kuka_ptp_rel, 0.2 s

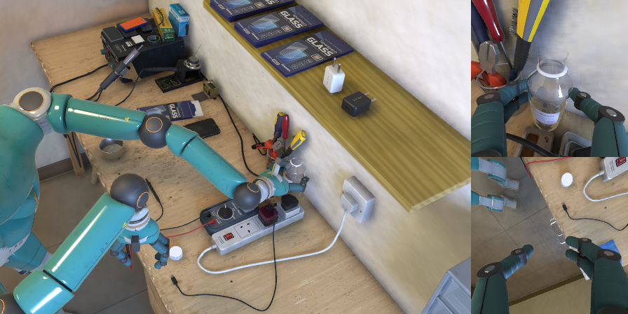R joints 127 53 -65 92 103 -105 52, 518 -80 196, 1 0 -100, 95 32 1, 50, tips 0 -34 146, 12 33 147, -12 33 147. L joints 115 37 -98 38 -140 82 14, 792 375 86, 41 83 -38, 90 -45 0, 57, tips 0 38 146, 12 -35 147, -12 -38 147. Torso joints 328. Camera 846 -645 1178, -15 68 -72, 97 25 3

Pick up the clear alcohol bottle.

R: GRIP(50.2)
L: PTP_REL {A1 0.01, A2 0.02, A3 0.00, A4 0.05, A5 0.00, A6 0.02, A7 0.02}
L: GRIP(42.1)
L: SET_thumb({thumb_x 0.0, thumb_y -8.6, thumb_z 0.0})
L: SET_index({index_x 0.0, index_y 1.8, index_z -0.9})
L: SET_middle({middle_x 0.0, middle_y 6.6, middle_z 0.0})
